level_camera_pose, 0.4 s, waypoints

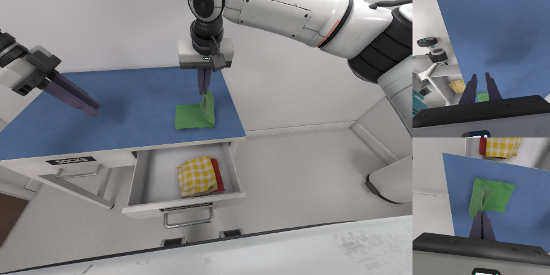R -11 275 424, -7 93 35, -99 -2 -12, 3. L -350 287 343, 41 91 8, -20 0 98, 25. Base. Head -7 52. Camera 1147, 0 78 62, 100 0 0
R497569356493593535401498488003 L412572336541591508480500598025 B500500500 E500500

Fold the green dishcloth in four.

R488572355509592537402515487003 L412572336542591508480500598025
